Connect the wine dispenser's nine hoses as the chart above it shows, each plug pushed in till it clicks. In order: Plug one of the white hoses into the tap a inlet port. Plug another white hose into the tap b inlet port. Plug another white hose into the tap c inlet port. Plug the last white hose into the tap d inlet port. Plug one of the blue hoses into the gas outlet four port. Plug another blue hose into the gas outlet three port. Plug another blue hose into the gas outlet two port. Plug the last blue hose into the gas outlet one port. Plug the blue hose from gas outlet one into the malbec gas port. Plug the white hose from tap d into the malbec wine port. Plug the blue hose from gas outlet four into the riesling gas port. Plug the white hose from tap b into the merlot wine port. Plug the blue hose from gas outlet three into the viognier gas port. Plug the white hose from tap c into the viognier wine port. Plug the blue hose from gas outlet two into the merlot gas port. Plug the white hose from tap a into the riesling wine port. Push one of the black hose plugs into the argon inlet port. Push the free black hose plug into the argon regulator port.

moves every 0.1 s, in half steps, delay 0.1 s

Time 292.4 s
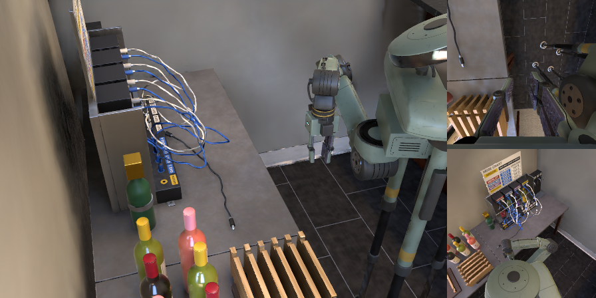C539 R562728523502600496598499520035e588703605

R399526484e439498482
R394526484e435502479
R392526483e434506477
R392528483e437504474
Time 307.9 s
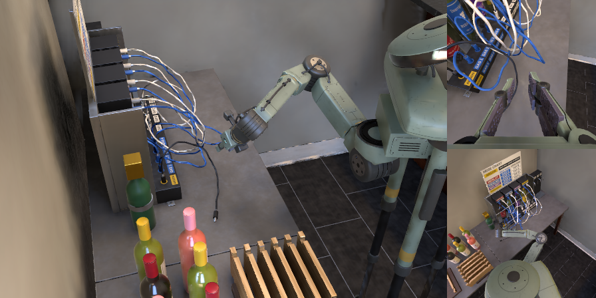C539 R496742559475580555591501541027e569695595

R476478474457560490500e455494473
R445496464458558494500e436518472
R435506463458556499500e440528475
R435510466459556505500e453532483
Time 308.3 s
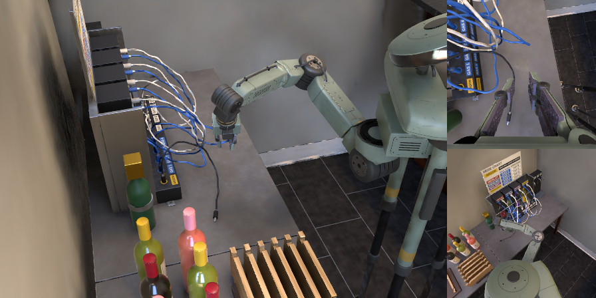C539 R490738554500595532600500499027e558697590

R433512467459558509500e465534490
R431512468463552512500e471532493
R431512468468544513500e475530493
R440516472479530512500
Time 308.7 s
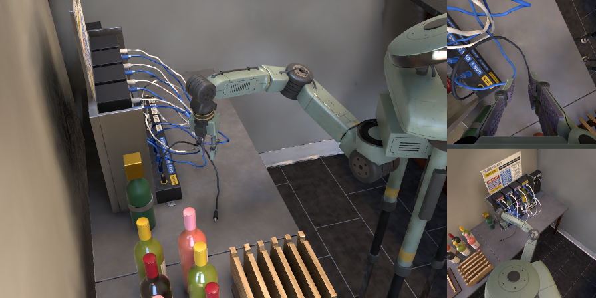C539 R478740547503600506593500463027e552702588

R453520478490514506500
R472516486
hold
R497500499
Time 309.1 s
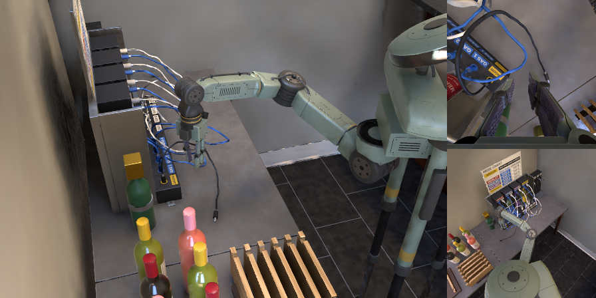C539 R468744542499600496587499451027e546706585

hold
R500500500501500502525
R506498494501496502500
R513496486500488500500
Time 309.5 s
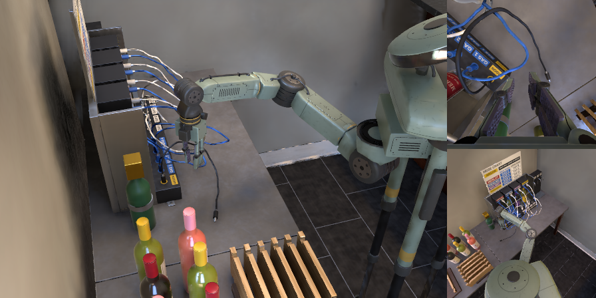C539 R468744542498600496587500451031e547706585

R524494473500478500500
R532490463500470500500e506494503
R538490458500464500500e506494503
R539490455500462500500e504498502
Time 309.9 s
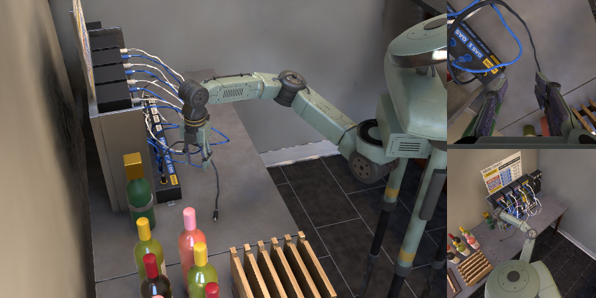C539 R472742537498600496593500464052e547706585

R541494451499464498500
R541496451499470498500
R537506456499480498500
R530518467
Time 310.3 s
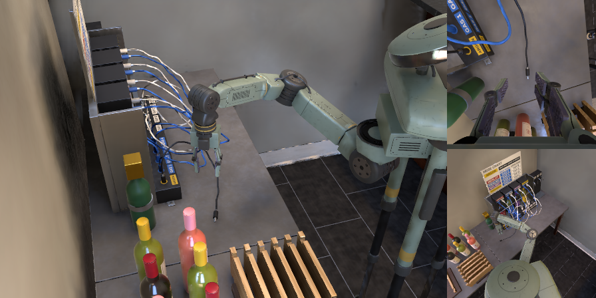C539 R481741527499600496599500489052e547706586

R517518481500498500500
R507510492
hold
hold
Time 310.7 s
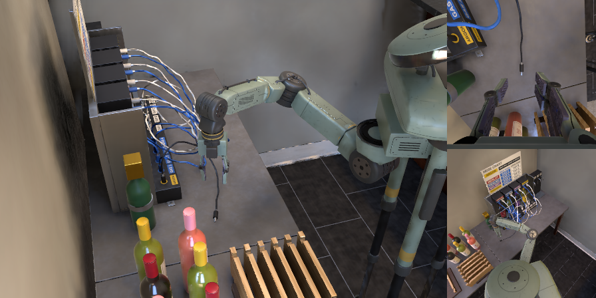C539 R485744523499600496600501493052e547708586

R498502501499500498469
R498512501e500500500
R500526500e503506505
R500542500e502518508
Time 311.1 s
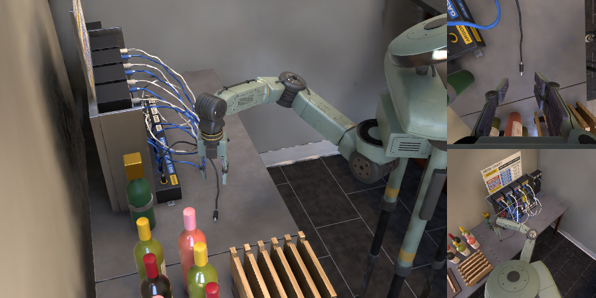C539 R485746523500600496600500493042e547708586

R500552500e500528509
R501560502e501532511
R499560503e500530509
R498562501e499530507
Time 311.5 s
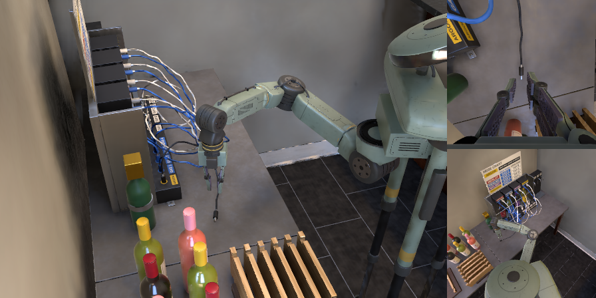C539 R485757523500600496600500493021e547715588

R500562500e502528508
R500562500
R500560500
R500556500
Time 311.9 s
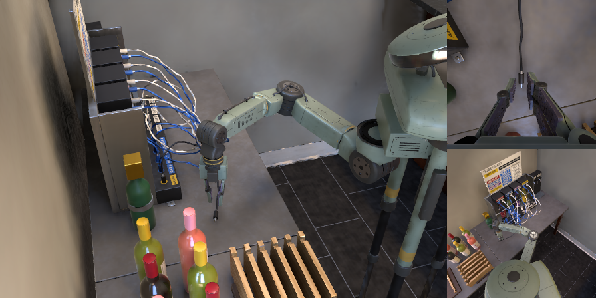C539 R485770523500600496600500493021e547721590

R499550498
R501540497
R501526497e501508502
R500512500
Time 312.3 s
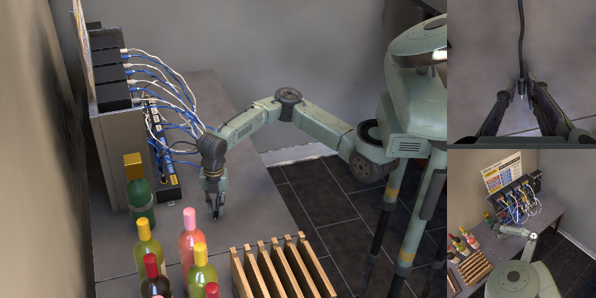C539 R485780522500600496600500493021e547726590

hold
hold
R500500500500500500479
hold
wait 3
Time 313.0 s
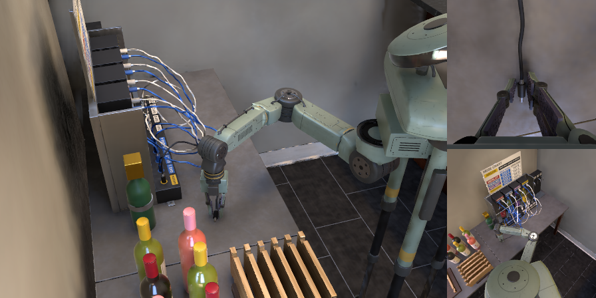C539 R485781522500600496600500493021e547726590

hold
hold
hold
hold
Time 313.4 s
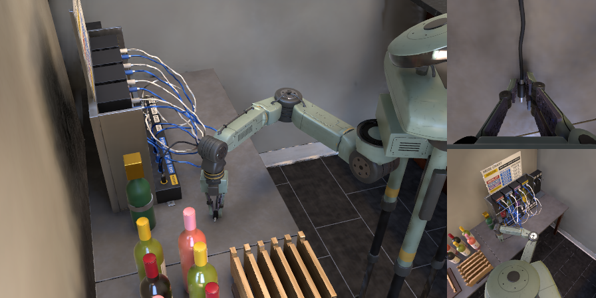C539 R485781522500600496600500493015e547726590

hold
hold
hold
hold
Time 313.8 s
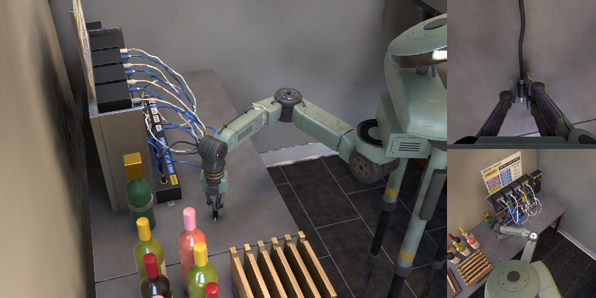C539 R485781522500600496600500493014e547726590

hold
R500478500
R500454500500502500500
R500438500501514502500
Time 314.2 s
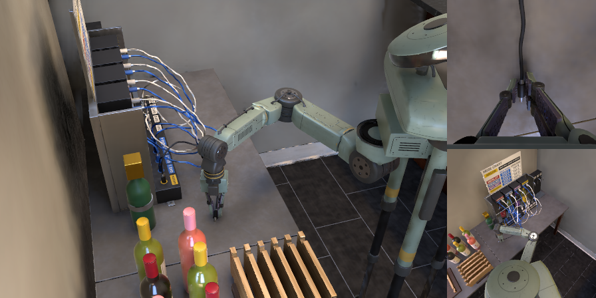C539 R485778523500600496600500493014e547724590

R500434500502526503500e502458495
R498432501502532503500e503452494
R497430502504534502500e502452492
R497428502504536502500e504450491
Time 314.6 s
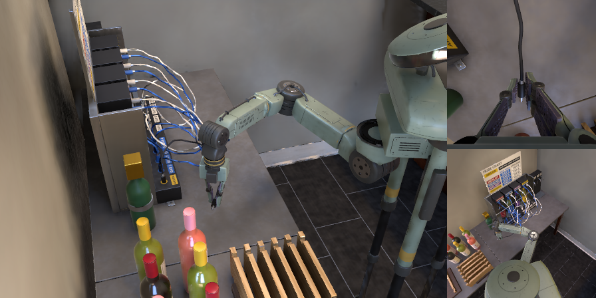C539 R484764523497600497597502474014e548714589

R497430502504536502500e503452489
R495430503502536503500e504454486
R493432504502536503500e503454485
R490430503502536503500e502456483
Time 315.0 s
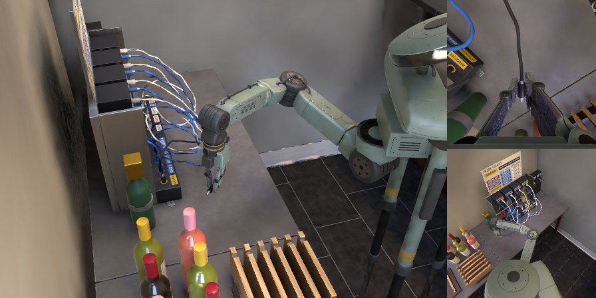C539 R483749523494600500586505449014e549704586

R489430504504536502500e500454479
R485430506504536502500e500454475
R482432505504536502500e501454474
R471438502503536505500e492458465
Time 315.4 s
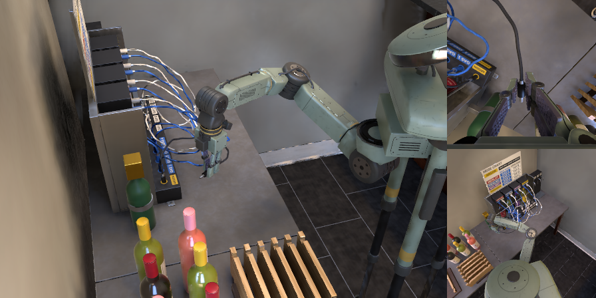C539 R481736524493600504572508431014e549697583

R460446498505536504500e483464457
R447462491504536502500e471474450
R439478489502534503500e465482446
R434492485503536505500
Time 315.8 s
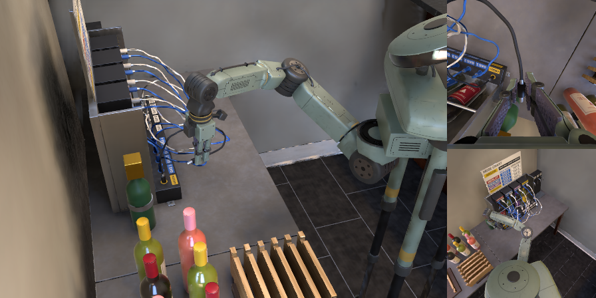C539 R471724523493599508548511413014e543688570

R433502483503534505500
R424504479503524505500
R419504479502512503500
R432504481
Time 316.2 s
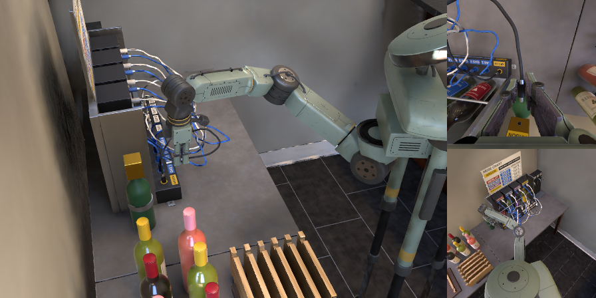C539 R456723519493599511528513405014e532690556

R451504486
R474502494
R490502499501500502500
hold
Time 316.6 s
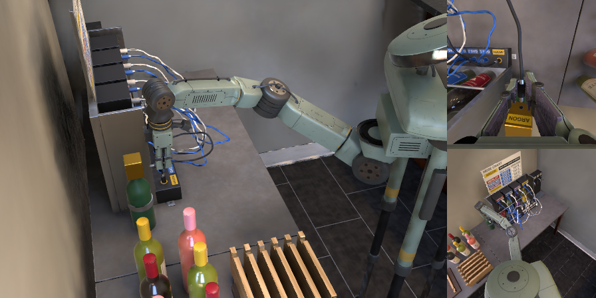C539 R448724517492599512527513405014e529692548

hold
hold
R489498497
R481498495
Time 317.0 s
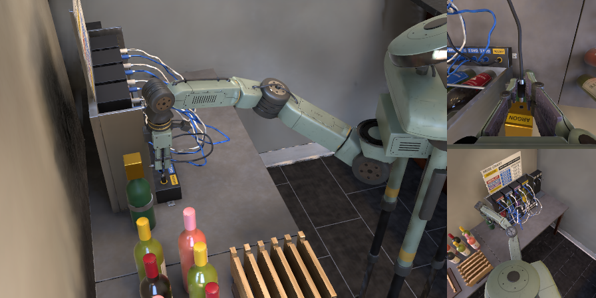C539 R447724517492599512527514405014e529692549

R477500492502500499500
R478500494
R475500493
R473500492500500504500
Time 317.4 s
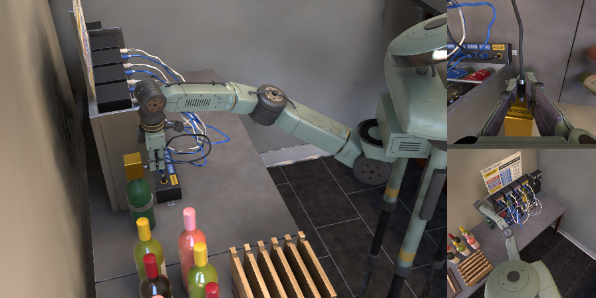C539 R442724516493599512527514405014e525694539

R468498493498500508500
R466498492498500513500
R468498493498500513500
R476498495e504492502
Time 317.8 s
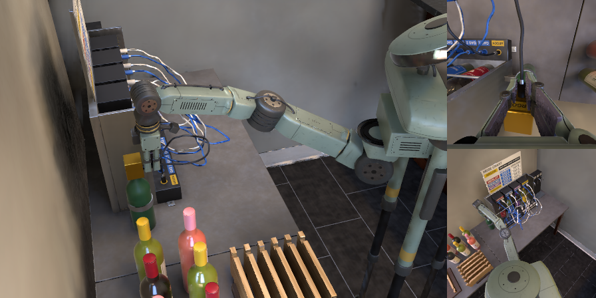C539 R440724515493599512527514405014e524695535

R491498500499500507500e505486513
R505498504501502502500
R506498503
R506498503500502500500
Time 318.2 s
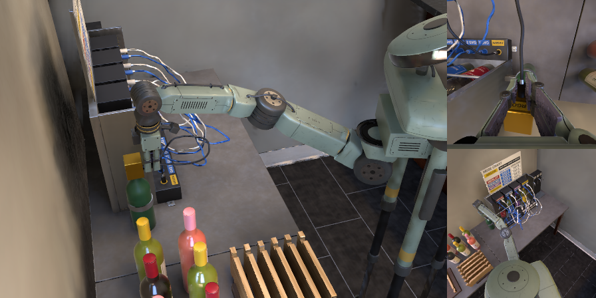C539 R440724515492599512527514405014e525693537

hold
hold
R501498502500500500500
hold
hold
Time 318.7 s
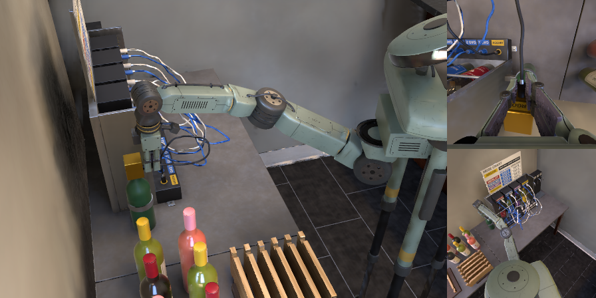C539 R440724515492599512527514405014e525693537

R503498501
R500500500
hold
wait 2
R501500502500500500513
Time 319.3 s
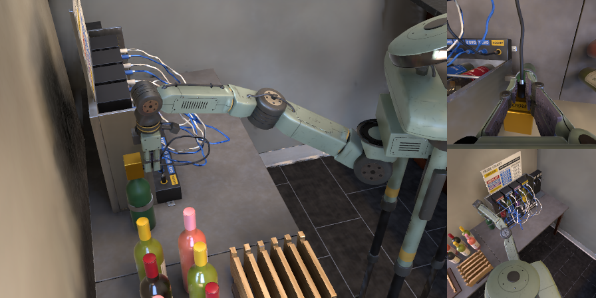C539 R440724515492599512527514405014e525693537

hold
hold
hold
R502496499
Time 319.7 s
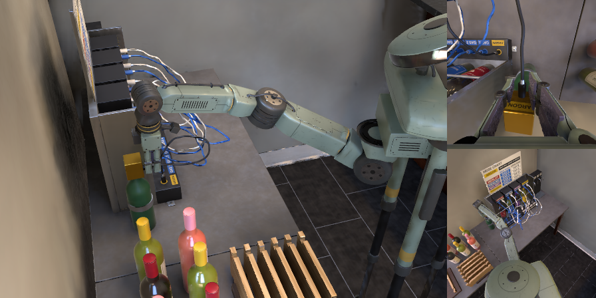C539 R440724515492599512527514405027e525693537

R509480500
R519462501501500497506
R535446505
R549442509500500500510
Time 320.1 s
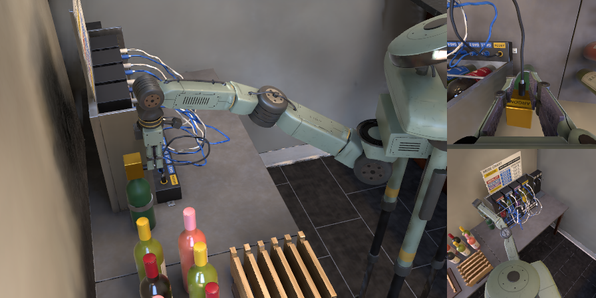C539 R444717515493599512527514405033e527690538

R566452520
R576464524500502500508e549464578
R577470526
R568474523499500498508
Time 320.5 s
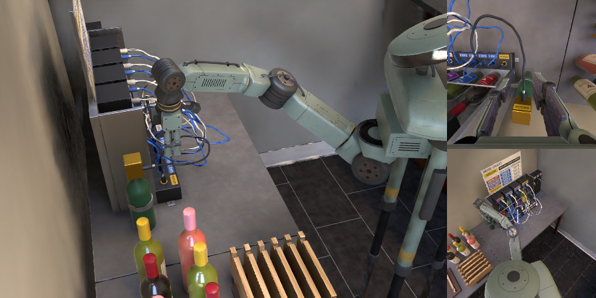C539 R457709519492599513526515405045e533684550

R554480518
R537488513
R519494505
hold
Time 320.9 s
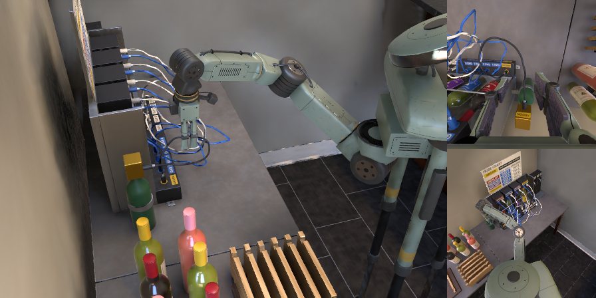C539 R467705522492599512527514405050e541681560

hold
hold
hold
hold
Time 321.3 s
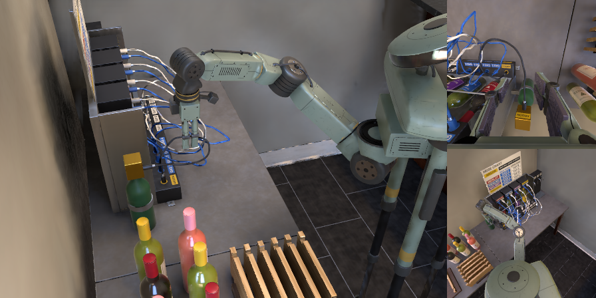C539 R467705522492599512527514405050e541681560

hold
hold
hold
hold
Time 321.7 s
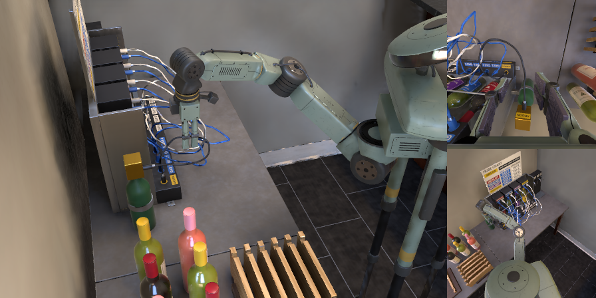C539 R467705522492599512527514405050e541681560

hold
hold
hold
hold
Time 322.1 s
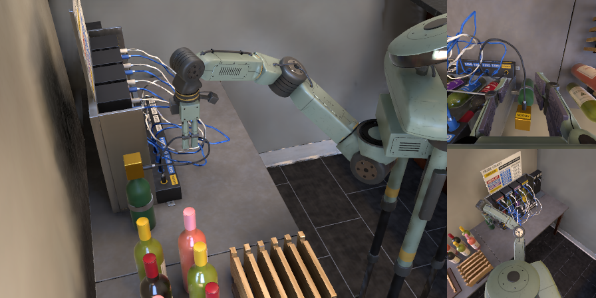C539 R467705522492599512527514405050e541681560

done
